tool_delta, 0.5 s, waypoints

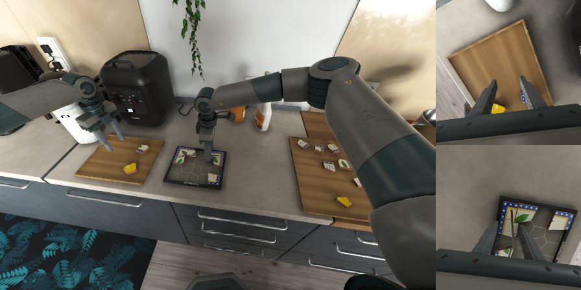R -35 558 485, 0 100 0, -11 0 -99, 50. L -433 514 504, 0 100 0, 42 0 91, 56. Base. Head -6 46. Camera 587, 0 72 69, 100 0 0

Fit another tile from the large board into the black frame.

R508498482500500499501 L500500500 B500500500 E501500
